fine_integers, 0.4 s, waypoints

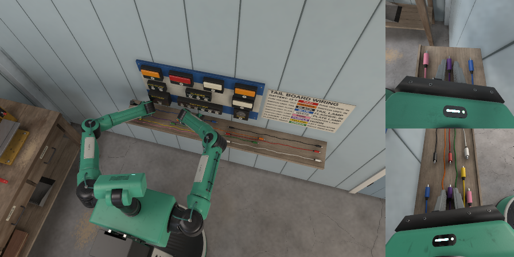R 703 -156 19, 10 -70 -71, -99 -13 -1, 19. L 709 369 16, 11 71 -70, 99 -15 0, 19. Base. Camera -94 -419 1713, 41 19 -89, 28 -96 -8
70322,-15594,1938,18855,-16608,7895,1895,70905,36928,1559,-19024,-16298,-7959,1937,0,0,0

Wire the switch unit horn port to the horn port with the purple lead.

70362,-15594,1834,18850,-16595,7892,160,70925,36928,1521,-19034,-16300,-7962,193,2,-1,-3
